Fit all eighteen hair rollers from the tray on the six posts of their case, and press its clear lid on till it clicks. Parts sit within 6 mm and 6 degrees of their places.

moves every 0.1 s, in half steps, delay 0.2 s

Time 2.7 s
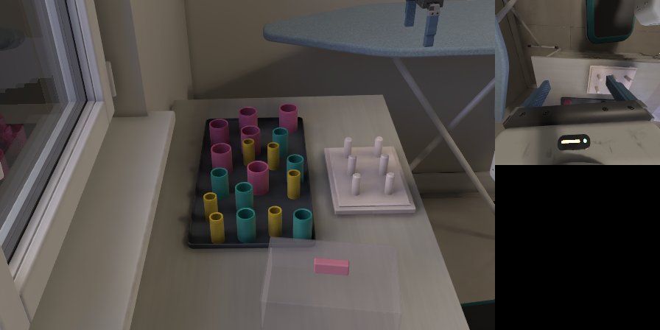C535 R595637568500600499512499401110e645533505

hold
R500504500
R500516500e500516500
R500532500e500534500
R500544500e499544502
R500552500e496544505
R500548500e498542503
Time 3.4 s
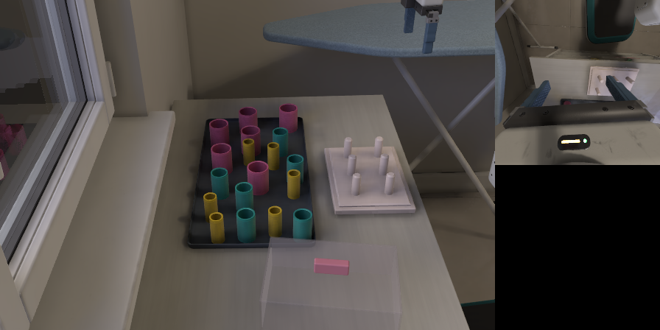C535 R595642568500600499512499401110e645537505

R500540500e500540500
R500538500e501540498
R500542500e500542500
R500540500e501542498
R500536500e502542497
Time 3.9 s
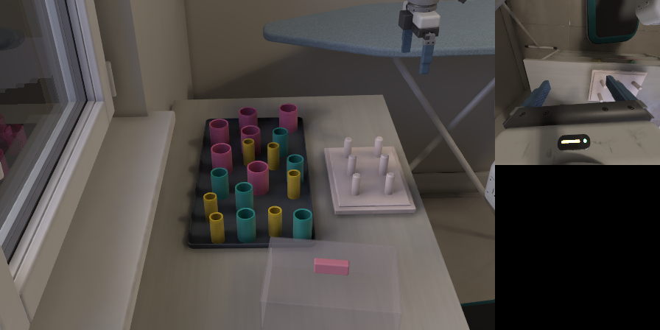C535 R595655568500600499512499401110e644548505

R500528500e505540494
R500514500e504524495
hold
hold
hold
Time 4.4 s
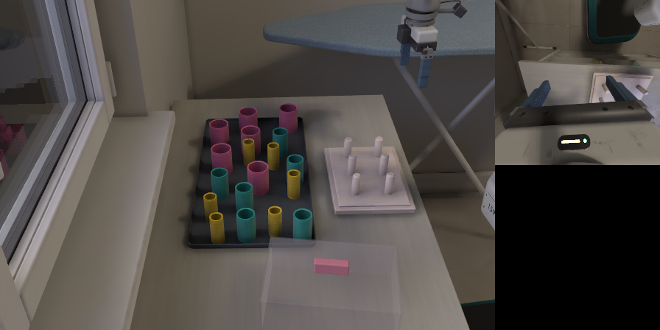C535 R595662568500600500512500401110e645558505

hold
R486502492500500500460
R469504481499500502460
R444506464500502503460
R426508452500502503460
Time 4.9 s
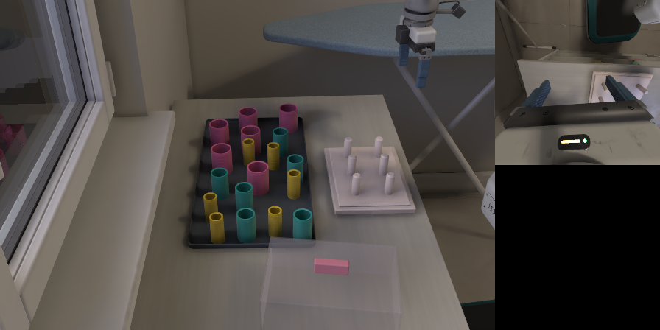C535 R593662567500600499512499401105e645558505

R413510445499502504460
R410512443499504504460
R410512440499504504463
R407510440501502506500
R409510442499502507500
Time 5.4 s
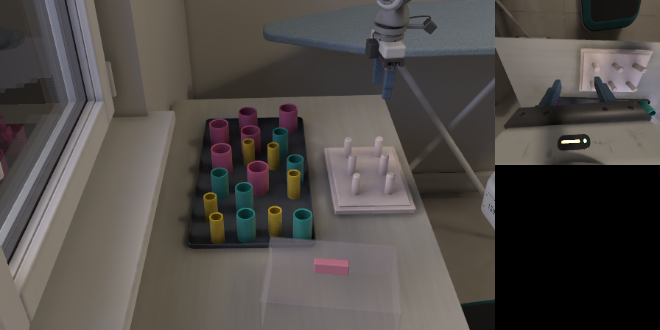C535 R569665551497600500509500400055e636560505

R409510442498502506500
R409510442499502504500
R407510443499504504500
R409510442498504506500
R409510442498502506500
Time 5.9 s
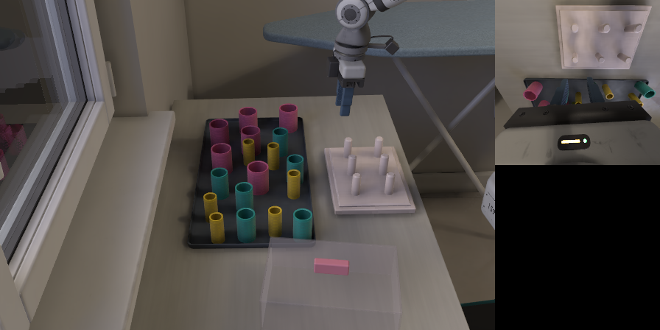C535 R547668537494600500508500400036e626562505

R409510442501502506500
R409510442501502506500
R409510442498502506500
R410510443498504506500
R410510443
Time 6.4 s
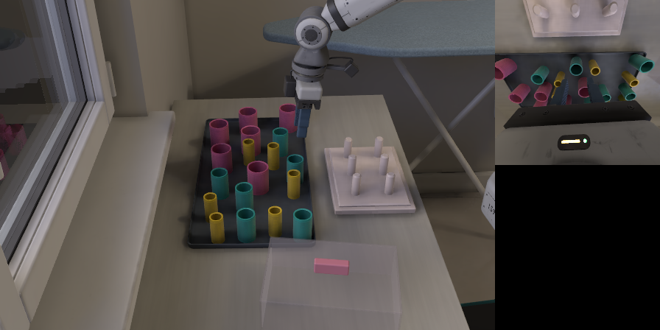C535 R522670521490599500505500400036e610568503

R409510442499502504500
R409512442501502506500
R410510443501502506500
R412510444498502506500
R413512445498504506500
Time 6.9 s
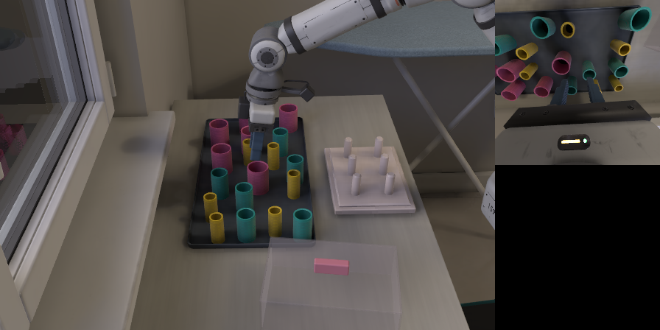C535 R497673505486599500502501400036e593579498

R424514451
R438516459
R458518475500500503500
R480516487
R494510495
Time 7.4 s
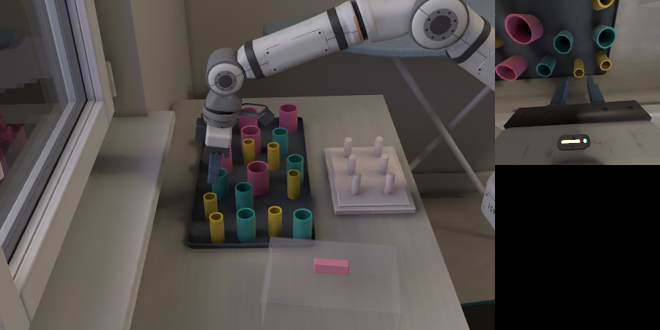C535 R477677492484599500500500400036e577594492

R498506499
R500504500
hold
R502500501
hold
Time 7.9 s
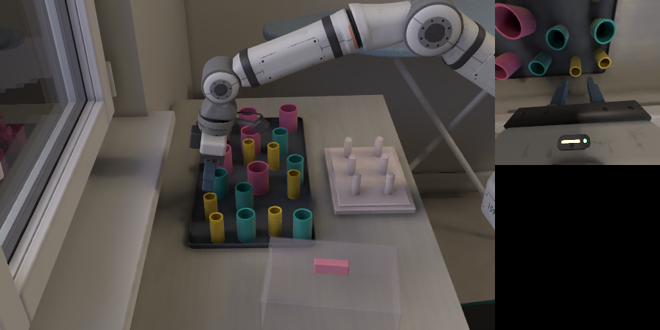C535 R475680491483598500500500400036e575598491

hold
R499508502
R500520503
R501538506
R499548507
R501550506
R500544503
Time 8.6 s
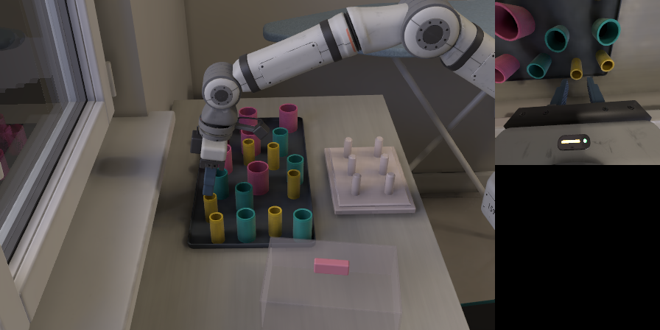C535 R475686492483598500500500400036e573600491

R500530500
R500518500
hold
hold
R500500500500500500487
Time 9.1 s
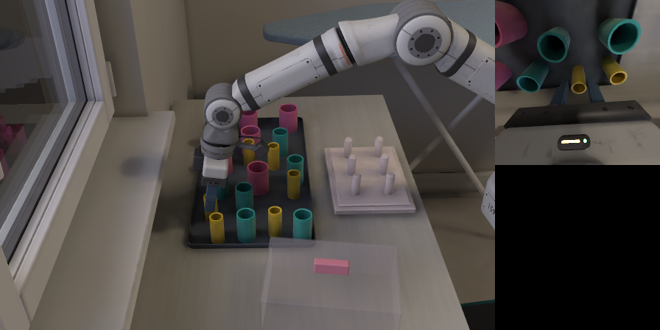C535 R475695492483598500500500400036e572602492

hold
hold
hold
hold
hold
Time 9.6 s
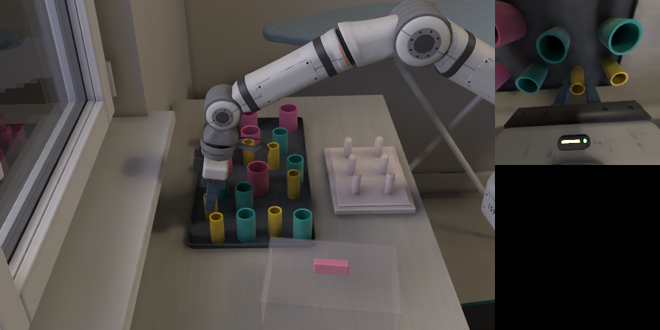C535 R475695492483598500500500400027e571602492

R500482500500500500495
R502460501
R503428500
R508406503
R525398514500502500500
R545408530500504500500
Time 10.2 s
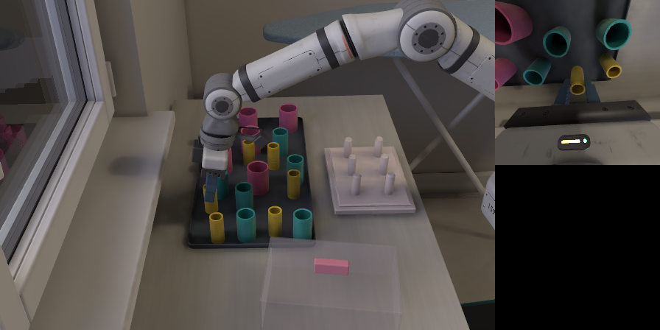C535 R475686492483598500500500400026e574599492

R568434543500510500500
R585462553498514499500
R593482560500516497500
R596494562501518498500
R595500561500518500500
